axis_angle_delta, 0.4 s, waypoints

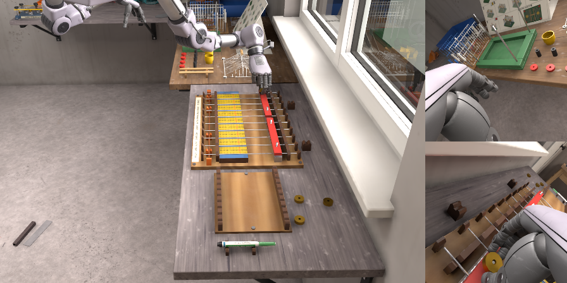R 487 -374 50, 0 0 -100, -57 -82 0, 26, tips 14 26 125, 22 67 126, 5 67 126, -12 42 58, -28 40 53. L 487 386 190, 0 0 -100, -100 0 0, 96, tips 15 12 123, 26 -105 124, 5 -106 125, -16 -106 122, -40 -102 103. Base. Camera -790 -1170 743, 65 54 -53, 63 -77 -1

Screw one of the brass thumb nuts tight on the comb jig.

right position: -0.1 0.0 -0.1; rotation: 0.00 0.00 1.00 49.9; gripper: 2.9; thumb: 0.0 -0.2 0.0; index: 0.0 0.2 0.0; middle: 0.0 0.2 0.0; ring: 0.0 -0.1 0.5; little: 0.0 -0.1 0.4
left position: 0.0 0.0 0.0; rotation: 0.18 -0.02 -0.98 0.2; thumb: 0.0 0.0 0.0; index: 0.0 0.0 0.0; middle: 0.0 0.0 0.0
base: 0.0 0.0 0.0
